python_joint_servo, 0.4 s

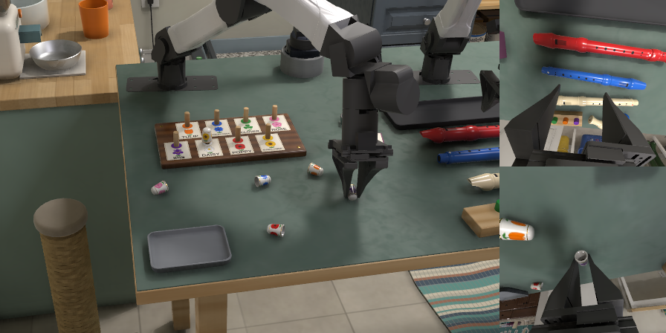R joints 36 55 49 57 104 35, 502 1 14, 40 -1 -92, 3 100 0, 19. L joints 0 26 76 80 88 -1, 396 295 112, -2 -4 -100, 1 100 -4, 75. Camera 1392 -286 678, -82 10 -56, 10 99 3
right.servo_j([0.629, 0.954, 0.860, 0.995, 1.817, 0.618])
right.gripper.move(0.019)
left.servo_j([-0.005, 0.446, 1.319, 1.400, 1.528, -0.019])
left.gripper.move(0.075)

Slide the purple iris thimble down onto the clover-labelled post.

right.servo_j([0.629, 0.942, 0.868, 0.995, 1.819, 0.618])
right.gripper.move(0.016)
